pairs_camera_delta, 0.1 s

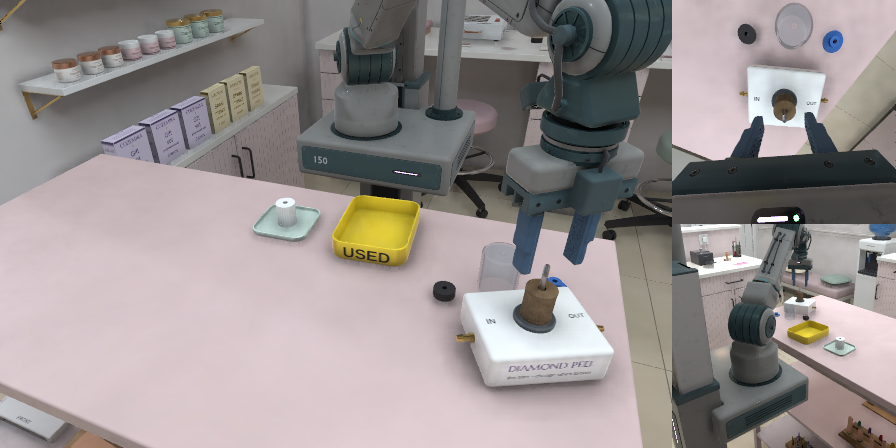R 224 33 494, 4 84 54, 97 -15 17, 50. Base. Camera 445, -4 -84 -54

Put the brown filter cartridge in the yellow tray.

position x=+2 y=+26 z=+17 rotation rx=-0.1 ry=-0.2 rz=-0.1 | base forward=+0 left=+0 turn_left=+0.0
